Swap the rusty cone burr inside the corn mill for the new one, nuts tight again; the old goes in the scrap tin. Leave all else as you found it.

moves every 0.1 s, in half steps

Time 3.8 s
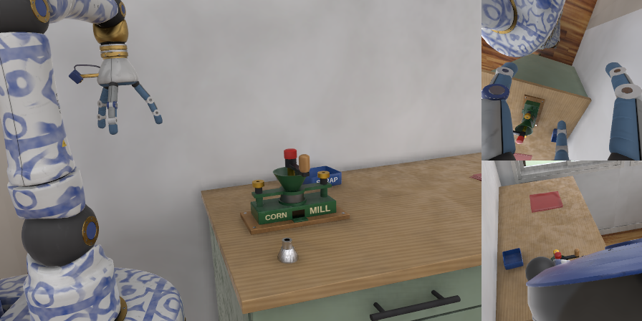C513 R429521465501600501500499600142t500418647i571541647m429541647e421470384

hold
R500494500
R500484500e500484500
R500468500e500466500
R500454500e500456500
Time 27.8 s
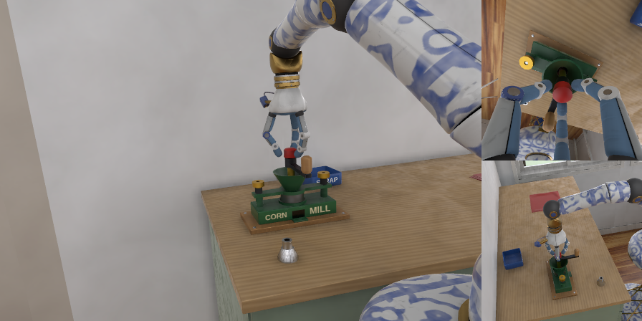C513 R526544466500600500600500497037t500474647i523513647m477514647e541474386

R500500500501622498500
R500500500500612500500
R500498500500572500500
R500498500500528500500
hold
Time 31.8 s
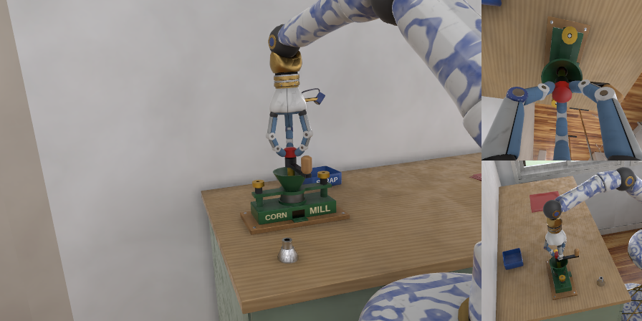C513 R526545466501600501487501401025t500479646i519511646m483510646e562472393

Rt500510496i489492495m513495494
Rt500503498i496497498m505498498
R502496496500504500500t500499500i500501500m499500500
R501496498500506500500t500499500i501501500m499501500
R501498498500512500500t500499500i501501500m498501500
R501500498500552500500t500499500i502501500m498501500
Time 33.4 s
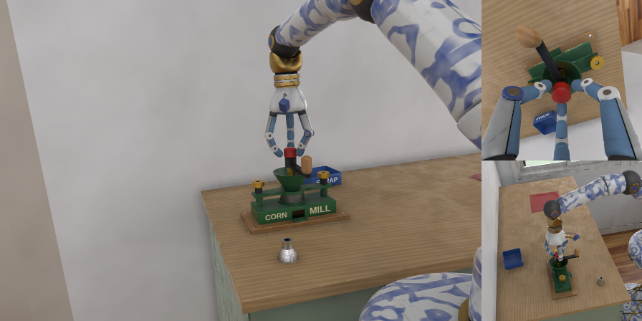C513 R526544466501600500433500574037t500473647i523513647m477513646e552471389

R500500500500622500500
R500500500500622500500
R500500500500622500500e474506490
R500500500500622500500
R501498498500622500500
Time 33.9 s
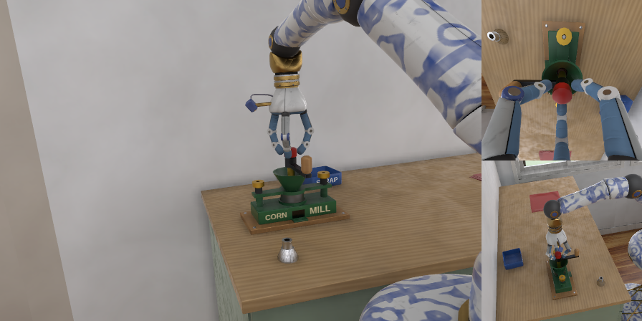C513 R526544466500600501537499593037t500473647i523513647m477513647e546473387

R502498501498622499500
R500500500498622499500
R500502500501622498500
R500500500501624498500
R500498500500624500500
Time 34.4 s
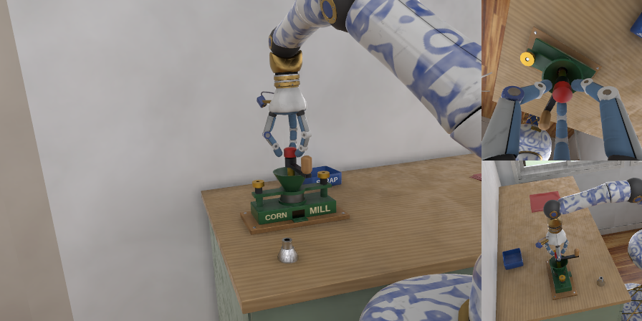C513 R526544466500600501600499507037t500473647i523513647m477513647e541474386

R500500500500622500500
R503500499500622500500
R501500498498614499500
R500500500498572499500
hold
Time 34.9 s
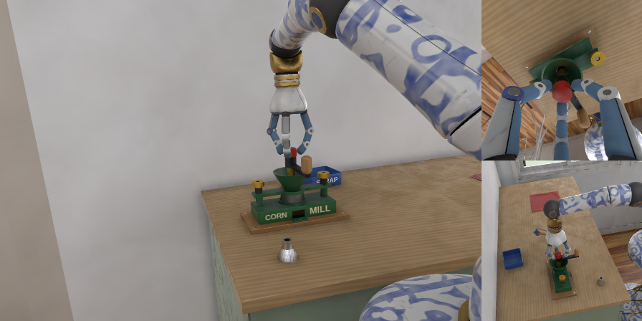C513 R526544466500600500569500428037t500473647i523513647m477513647e537476385

R500500500501504498500
hold
R500500500500500500500
Rt500504500i497498500m503498500
R500500500500498500500t500506500i495497500m505497500
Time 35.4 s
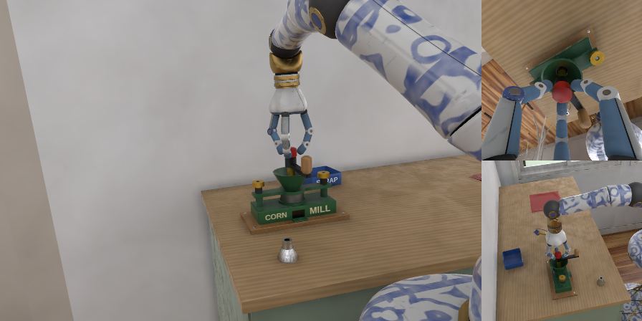C513 R526544466501600500569500428033t500476647i522512647m478512647e537476385

Rt500506500i495497500m505497500
R500498500500496500500t500506500i495497500m505497500
Rt500501499i499500499m505497499
R501500498500496500500t500505498i494497498m505498498
R501500498500488500500t500510495i488493494m510494494
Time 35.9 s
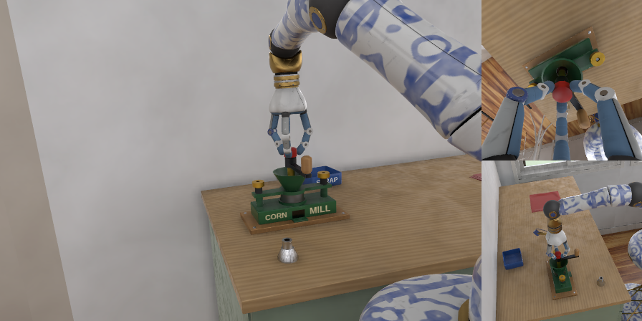C513 R526544466501600500572500430027t500478647i520511647m483510647e537476385

R500500500500448500500t500512495i486491493m512493493
R500498500500406500500m512494494
R501498498501384503500i487491493m513494494
R501498498501378503500t500512495i485489492m515494493
R500496500500378500500t500514494i484488491m516493492e514492504
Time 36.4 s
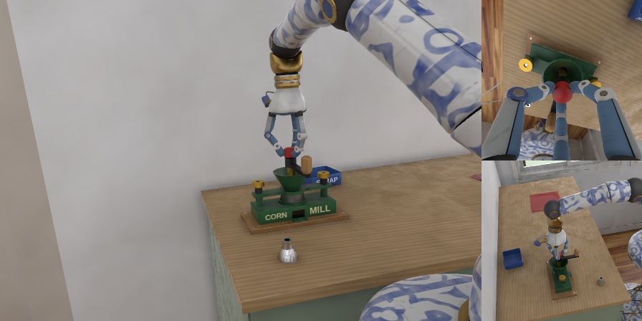C513 R526544466500600501599500512025t500480647i518511647m483509646e541474386

R500496500500378500500i483488491m517492492
R500498500500378500500m517492491
R500496500499378502500i484487491m518492491
R500496500499378502500
R498496499501378503500
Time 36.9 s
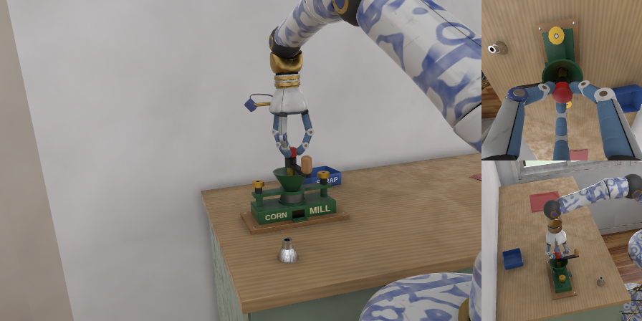C513 R526544466500600500533500594025t500480647i518512647m482509647e546472387

R498496499502378501500
R498496499500378500500
R498496499500378500500i485486491m518493491
R498496499499378502500
R496496498499376502500
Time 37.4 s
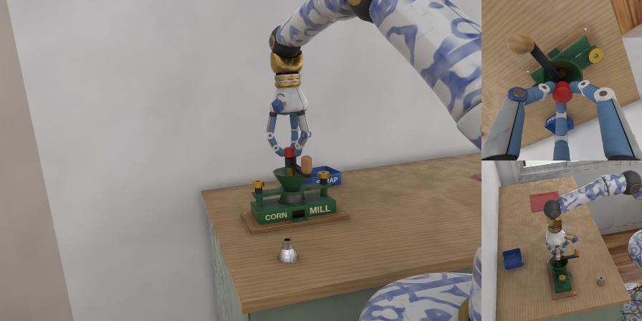C513 R527544466501600500430500571025t500480647i518511647m482509647e552471389

R496496498500378500500
R497496496502378501500
R497496496499378502500
R497496496499378502500i485486491m519494491
R497496496500378500500
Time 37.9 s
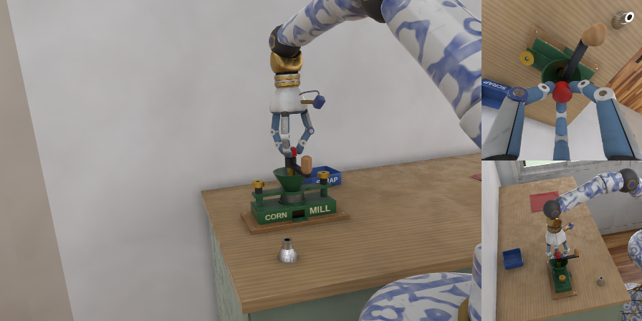C513 R526544466500600501405501469025t500479647i518511647m483509647e557471391

R498496495500376500500e512502503
R498496495500378500500
R500496496499378502500
R500496496499386502500
R500496496500426500500
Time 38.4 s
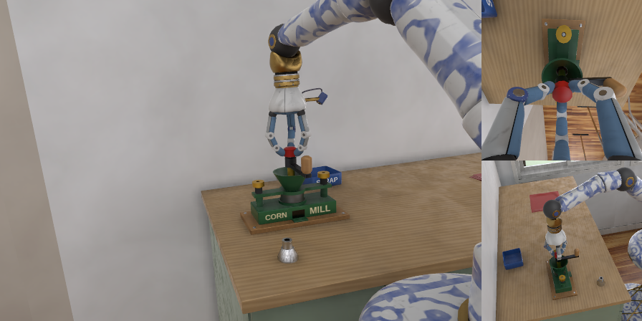C513 R526544466500600501480501402025t500479647i519509647m484510646e561472393

R502496496500472500500
hold
Ri483489490m516493491
R502496496t500511495i487491493m512495494
Rt500504498i495497498m504498498
R502496496500504500500t500499500i501500500m499500500
Rt500499500i501501500m499501500
